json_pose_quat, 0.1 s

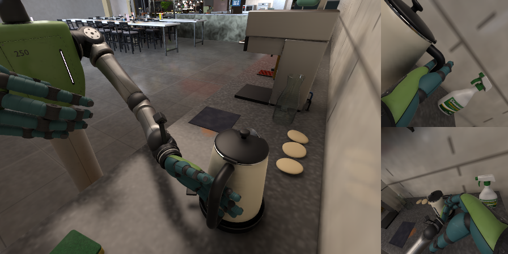R 579 -161 357, -1 85 -52, 100 -2 -6, 96, tips 15 -12 123, 21 106 124, 4 106 125, -13 107 122, -28 104 102. L 769 -120 154, 38 -92 -4, -92 -38 0, 47, tips 68 -88 87, 35 -146 93, 6 -154 102, -23 -148 93, -50 -124 81. Camera 888 -272 470, -44 70 -56, 85 53 -1
{"right": {"position": [0.579, -0.161, 0.357], "rotation": [0.359, -0.633, -0.601, -0.330], "gripper": 0.096, "thumb": [0.015, -0.012, 0.123], "index": [0.021, 0.106, 0.124], "middle": [0.004, 0.106, 0.125], "ring": [-0.013, 0.107, 0.122], "little": [-0.028, 0.104, 0.102]}, "left": {"position": [0.769, -0.120, 0.154], "rotation": [0.386, 0.600, -0.399, 0.576], "gripper": 0.047, "thumb": [0.068, -0.088, 0.087], "index": [0.035, -0.146, 0.093], "middle": [0.006, -0.154, 0.102], "ring": [-0.023, -0.148, 0.093], "little": [-0.050, -0.124, 0.081]}}

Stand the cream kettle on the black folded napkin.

{"right": {"rotation": [0.359, -0.632, -0.601, -0.331]}, "left": {"position": [0.794, -0.128, 0.160], "rotation": [0.385, 0.602, -0.398, 0.575], "gripper": 0.048, "thumb": [0.069, -0.088, 0.087], "index": [0.034, -0.146, 0.093], "middle": [0.006, -0.157, 0.097], "ring": [-0.023, -0.148, 0.094], "little": [-0.050, -0.124, 0.082]}}
